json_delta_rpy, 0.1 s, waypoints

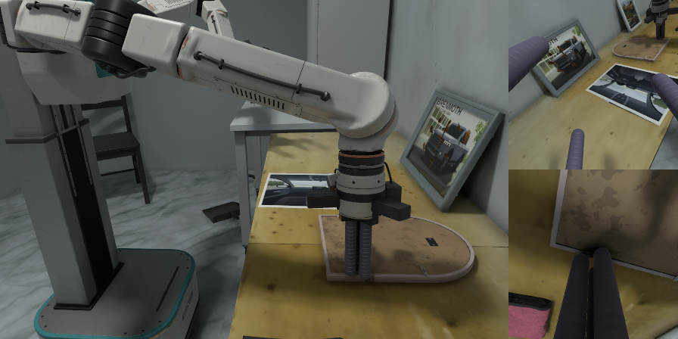R 750 -557 28, 1 -14 -99, 42 90 -12, 8. L 598 59 244, 68 -72 -14, -74 -68 -5, 116. Camera 651 -1023 376, -11 93 -36, 99 10 -5

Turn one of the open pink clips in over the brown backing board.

{"right": {"position": {"x": -0.8, "y": 3.8, "z": -10.1}, "rotation": {"roll": 0.1, "pitch": 0.3, "yaw": 14.7}, "grip": 0.00}, "left": {"position": {"x": 0.7, "y": -0.7, "z": -0.1}}}
